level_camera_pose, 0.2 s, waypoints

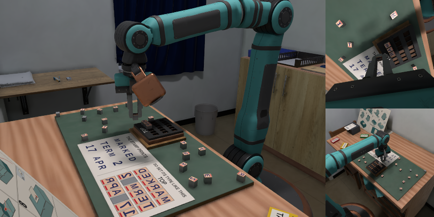R -84 316 781, -1 100 1, 98 1 19, 15. Camera 404, 0 36 93, 100 0 0
R479579445499600501598501519015

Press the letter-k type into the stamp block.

R491581441500600500589500546000
